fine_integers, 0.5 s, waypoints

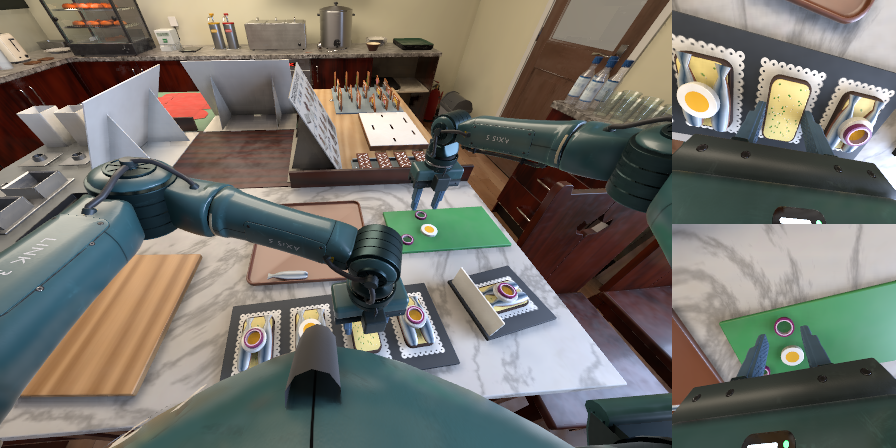R 582 -277 55, 0 0 -100, 2 -100 0, 46. L 284 -69 28, 0 -1 -100, 7 -100 1, 49. Base. Camera 110 -5 470, 70 -5 -71, -7 -100 0
58231,-27650,5452,31403,278,24,4558,28420,-6863,2765,31282,1119,-79,4933,0,0,0

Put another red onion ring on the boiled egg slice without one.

58227,-27647,5452,31403,277,23,4558,28419,-6863,2366,31278,1119,-70,6633,-14,10,0
